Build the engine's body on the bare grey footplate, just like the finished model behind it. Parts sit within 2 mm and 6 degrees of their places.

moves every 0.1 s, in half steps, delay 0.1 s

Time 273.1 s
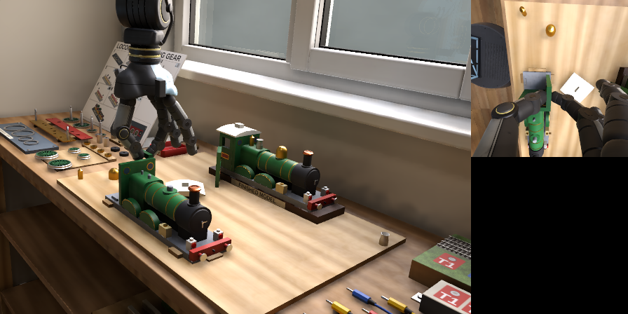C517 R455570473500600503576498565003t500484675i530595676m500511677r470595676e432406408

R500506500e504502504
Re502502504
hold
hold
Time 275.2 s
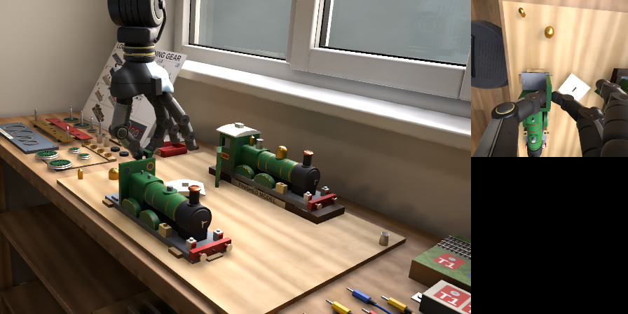C517 R454569474504600506575493566003t500484675i530595676m500511677r470595676e428404409

R502500496
R504502496
R504504494
R502506496500498500500
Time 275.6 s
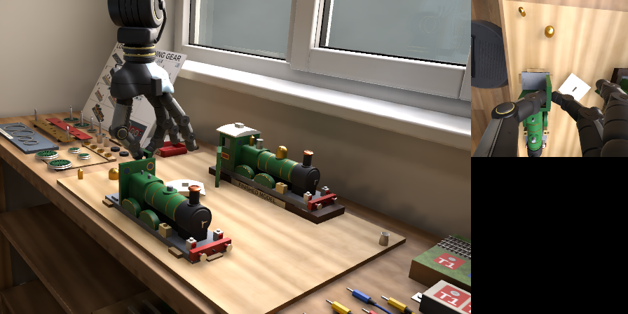C517 R454569474504600506575493566003t500484675i530595676m500511677r470595676e429404408

R502508498
R500508500
R500506500
hold
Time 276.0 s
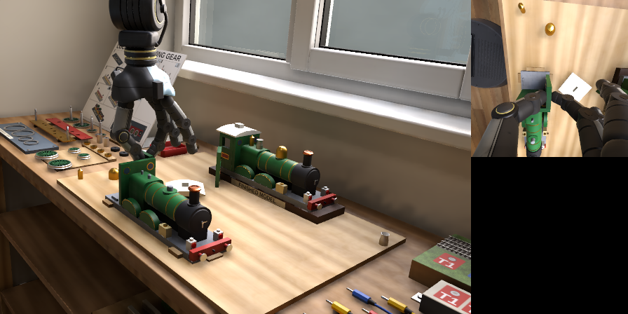C517 R455571473504600506574493567003t500484675i530595676m500511677r470595676e430405409

hold
hold
R500502500t500506498m500491497
R500504500t500499500m500499500
Rm500501500
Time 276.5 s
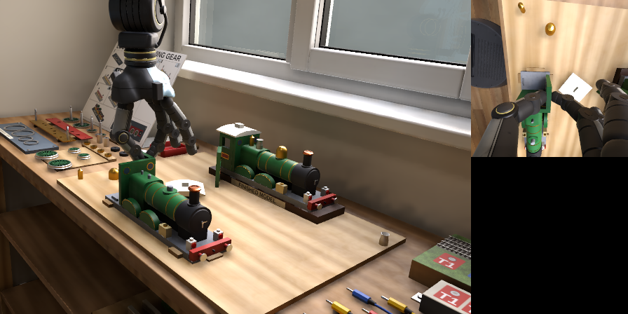C517 R455571473504600506574493567004t500484675i530595676m500511678r470595676e430405409

R500502500t500499500
Rt500499500
Rt500499500i500502499m500501500r500502499
Rt500495500i500504498m500506500r500504498
